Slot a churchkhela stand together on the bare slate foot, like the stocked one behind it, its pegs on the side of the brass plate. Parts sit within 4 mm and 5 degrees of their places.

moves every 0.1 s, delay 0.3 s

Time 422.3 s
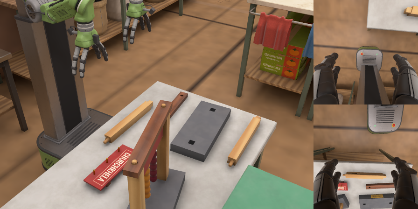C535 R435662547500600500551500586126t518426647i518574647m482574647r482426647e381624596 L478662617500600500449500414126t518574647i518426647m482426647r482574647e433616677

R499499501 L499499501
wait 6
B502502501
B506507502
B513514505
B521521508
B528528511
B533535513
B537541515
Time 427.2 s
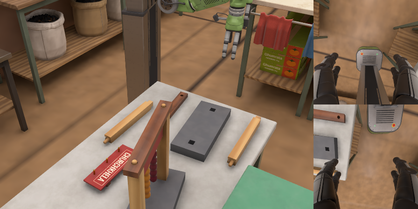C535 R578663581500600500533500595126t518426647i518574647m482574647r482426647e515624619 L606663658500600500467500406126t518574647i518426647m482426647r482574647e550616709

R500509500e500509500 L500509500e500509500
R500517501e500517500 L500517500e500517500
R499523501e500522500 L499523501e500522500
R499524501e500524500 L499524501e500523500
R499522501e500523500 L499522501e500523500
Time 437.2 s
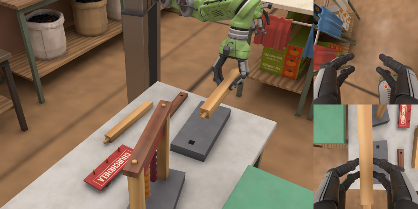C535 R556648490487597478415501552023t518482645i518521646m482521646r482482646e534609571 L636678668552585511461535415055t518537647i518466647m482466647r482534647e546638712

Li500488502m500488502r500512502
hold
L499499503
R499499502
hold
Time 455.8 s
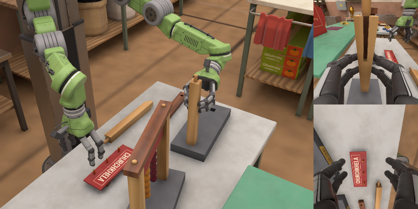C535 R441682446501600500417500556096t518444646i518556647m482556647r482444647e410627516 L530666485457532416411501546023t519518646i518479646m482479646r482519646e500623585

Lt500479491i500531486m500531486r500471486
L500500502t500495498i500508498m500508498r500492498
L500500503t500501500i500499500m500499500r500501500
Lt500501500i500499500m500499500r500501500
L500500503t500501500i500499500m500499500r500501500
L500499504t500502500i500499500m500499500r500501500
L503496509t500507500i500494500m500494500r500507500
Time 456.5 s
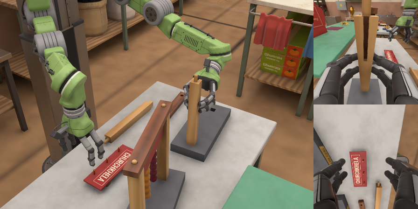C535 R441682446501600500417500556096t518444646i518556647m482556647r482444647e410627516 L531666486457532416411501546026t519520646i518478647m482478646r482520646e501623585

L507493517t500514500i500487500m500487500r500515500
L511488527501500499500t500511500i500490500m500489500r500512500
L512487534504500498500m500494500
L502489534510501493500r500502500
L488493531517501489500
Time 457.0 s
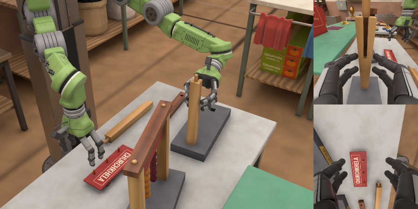C535 R441682446501600500417500556096t518444646i518556647m482556647r482444647e410627516 L532665489457532416411501546039t519527646i518472647m482472647r482527647e501624588

L475498526521501488500
L466502520522501488500
L461506516521502487500
L458509514521502487500
L456512513522502488500
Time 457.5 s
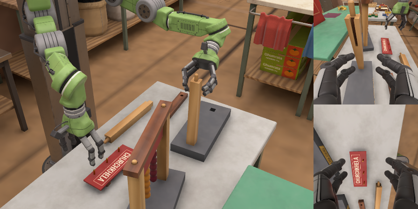C535 R441682446501600500417500556096t518444646i518556647m482556647r482444647e410627516 L531662506463555425411503546052t519534646i518466647m482466647r482534646e491624597

L455513511522502488500
L453515510522502488500
L452517509522502488500e477501497
L453519508522502489500e481502493
L454521507522502489500
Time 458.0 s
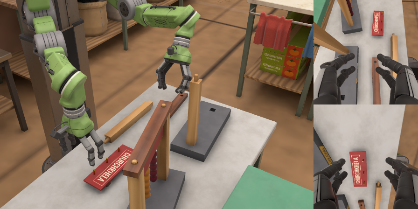C535 R441682446501600500417500556096t518444646i518556647m482556647r482444647e410627516 L507669515481588457414506550052t519534646i518466647m482466647r482534646e470624602

L455525506522502489500
L456529506522501489500
L460533504522501489500
L465537503521502490500
L476533502517502493500
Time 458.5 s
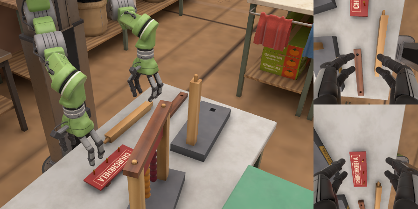C535 R441682446501600500417500556096t518444646i518556647m482556647r482444647e410628516 L484682520502600496416504555052t519534646i518466647m482466647r482534646e461624595

L488526502511501495500
L495514502505500498500
hold
hold
hold
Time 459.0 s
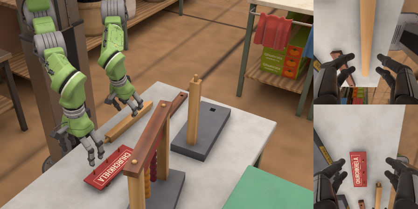C535 R441682446501600500417500556096t518444646i518556647m482556647r482444647e410628516 L471698522518595526418500557052t519534646i518466647m482466647r482534646e456624581

L500509500499500500500t500497500i500503500m500503500r500497500
L501519500t500495500i500505500m500505500r500495500
L501524501i500505500m500505500
L500522500t500495500i500505500m500505500r500495500
L500517501t500495500i500505500m500505500r500495500
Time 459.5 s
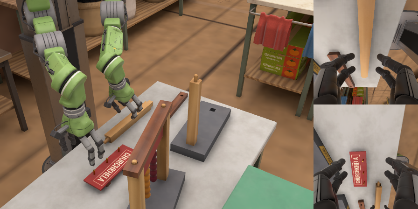C535 R441682446501600500417500556096t518444646i518556647m482556647r482444647e410628516 L471700522517595526418500557052t519534646i518466647m482466647r482534647e456625581

L500509501t500495500i500505500m500505500r500495500
L500504502t500495500i500505500m500505500r500495500
Lt500495500i500505500m500505500r500495500
L499501501t500495500i500505500m500505500r500495500
Lt500495500i500505500m500505500r500495500
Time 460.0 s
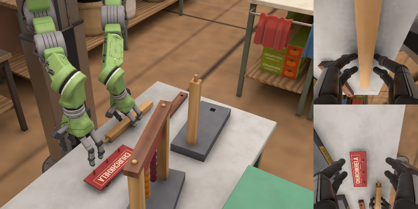C535 R441682446501600500417500556096t518444646i518556647m482556647r482444647e410628516 L471710521517595526418500557035t519525646i518474647m482474647r482526647e456628580

Lt500501500i500501500m500501500r500495500
Lt500495498i500508497m500509497r500493497
Lt500482493i500526489m500526489r500476490
Lt500471486i500540478m500541478r500462479
L500499501t500468483i500544474m500544473r500458474
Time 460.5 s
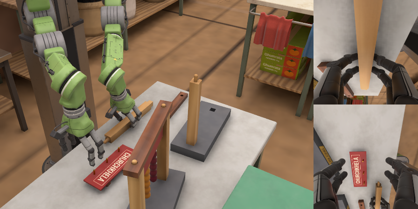C535 R441682446501600500417500556096t518444646i518556647m482556647r482444647e410628516 L471710521517595525418500557027t519521647i518478647m482478647r482521647e456628580

Lm500543474
hold
Lt500470484r500459475
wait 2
L500489501
L500478502499499499500
L504466503496495494500e498496514
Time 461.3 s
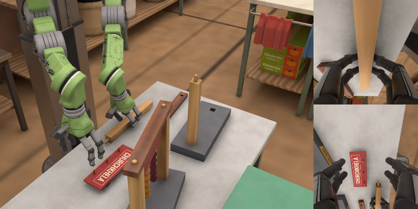C535 R441682446501600500417500556096t518444646i518556647m482556647r482444647e410628516 L471711521517595525418500557023t519519646i518480646m482480646r482519646e456629580

L509458504492490489500
L517458505489486487500
L523463506488484486500
L528469507488484486500
L531472507487485486500
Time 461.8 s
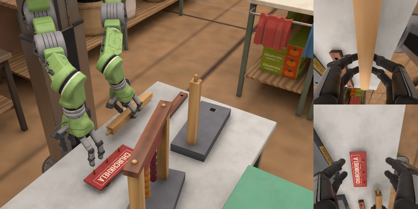C535 R441682446501600500417500556096t518444646i518556647m482556647r482444647e410628516 L474698522523595520414510550023t519519646i518480646m482480646r482519646e455627586

L533475507485485486500
L533477507484485487500
L534478508484485488500
L535480509483486488500
L535482508482487489500
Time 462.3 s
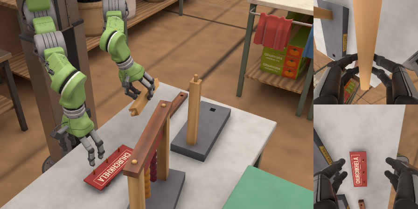C535 R441682446501600500417500556096t518444646i518556647m482556647r482444647e410628516 L489681524542591505410540518023t519519646i518480646m482480646r482519646e456626598

L535483508481487490500
L536484509481487490500
L536486509480488491500
L536488508479489491500
L536488508478489492500
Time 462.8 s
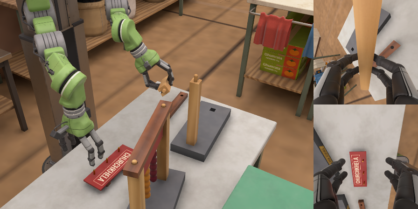C535 R441682446501600500417500556096t518444646i518556647m482556647r482444647e410628516 L511670527560579489421556475023t519519646i518480646m482480646r482519646e457630610

L535490508478490493500
L535492508478491493500
L534493508477492493500
L533495508476492494500
L531498507476493495500
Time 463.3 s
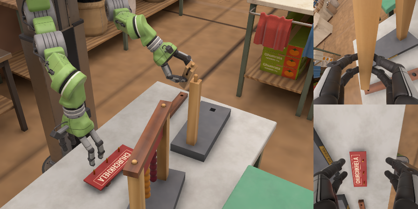C535 R441682446501600500417500556096t518444646i518556647m482556647r482444647e410628516 L529664530572565476435550442023t519519646i518480646m482480646r482519646e456633617

L530500507476494496500
L527504506476495496500
L522508505476496496500
L514510504480497497500
L507510503486499498500
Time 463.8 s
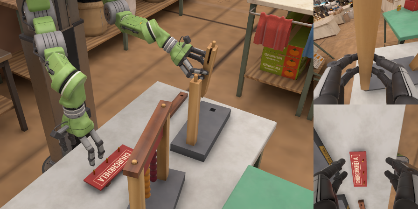C535 R441682446501600500417500556096t518444646i518556647m482556647r482444647e410628516 L548662533581544462450521416023t519519646i518480646m482480646r482519646e455640622

R499499501 L502506501493500499500
hold
hold
L499500501
hold
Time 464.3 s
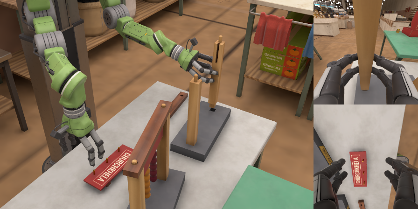C535 R441682446501600500417500556096t518444646i518556647m482556647r482444647e410628516 L554666534584530455453500412023t519519646i518480646m482480646r482519646e454644623

L500502500
L500503500
L500504499500499499500
L500505500
L500505500
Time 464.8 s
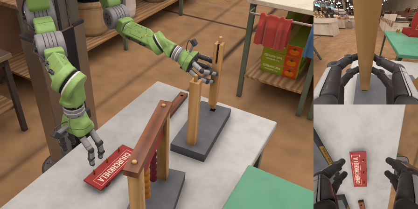C535 R441682446501600500417500556096t518444646i518556647m482556647r482444647e410628516 L554666533584530455453500412023t519519646i518480646m482480646r482519646e454644623

L500505501
L499504501
L499505502
L499506501
L500505501
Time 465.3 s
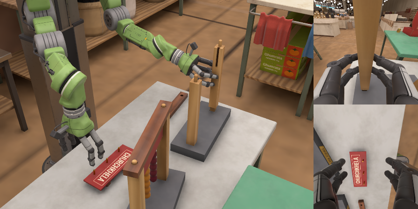C535 R441682446501600500417500556096t518444646i518556647m482556647r482444647e410628516 L554670533585529456454500411023t519519646i518480646m482480646r482519645e455645622

L500504501500500500500
L499504501
L499505501
L499505501
L499505501
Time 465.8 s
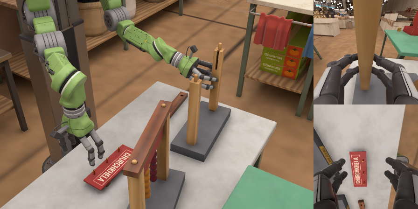C535 R441682446501600500417500556096t518444646i518556647m482556647r482444647e410628516 L554673533585530456454500411023t519519646i518480646m482480646r482519646e455646622

L499504501
hold
hold
R510503509 Lt500481492i500528488m500528488r500473488
R520507517 L499502502t500497499i500505499m500505499r500495499
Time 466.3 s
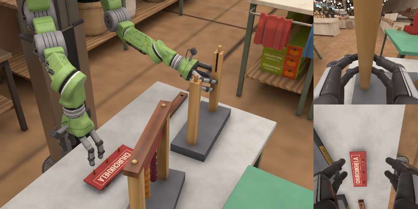C535 R441682446501600500417500556096t518444646i518556647m482556647r482444647e410628516 L554675533585529456454501411023t519519646i518480646m482480646r482519645e455647622

R529512525 Lt500501500i500499500m500499500r500501500
R535515529 L498501502t500501500i500499500m500499500r500501500
R536521530499500501500 L498501502t500501500i500499500m500499500r500501500
R532525528 L497500503t500502500i500499500m500499500r500502500
R522524520 L492498505t500508500i500493500m500493500r500508500
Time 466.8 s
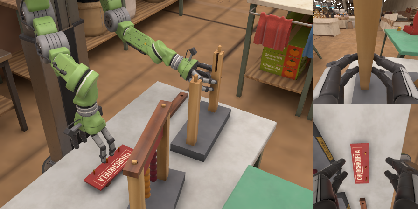C535 R453687455500600500417500556096t518444646i518556647m482556647r482444647e412631520 L554675533585530456454500411028t519521646i518477647m482477647r482521646e455647622

R511519510 L486495508t500516500i500486500m500487500r500516500
R504511504 L477491512500500500500t500513500m500487500r500514500
L473487516r500509500
L481479525m500496500
L495471533
